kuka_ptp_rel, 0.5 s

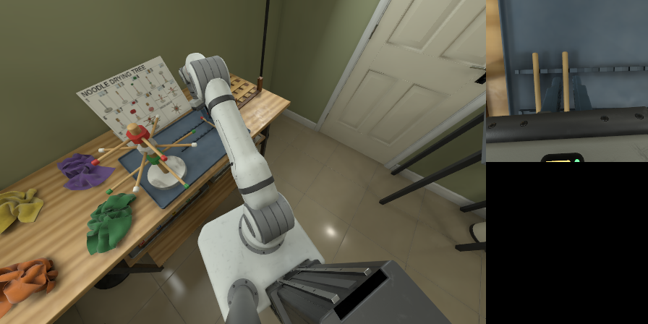R joints 1 54 65 -9 79 -22, 677 -47 69, -32 -14 -94, -41 91 0, 16. Torso joints 505. Base. Camera -13 116 673, 48 -26 -84, -47 -88 0

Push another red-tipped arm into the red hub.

PTP_REL {A1 0.46, A2 1.32, A3 -1.07, A4 0.72, A5 0.12, A6 1.67}
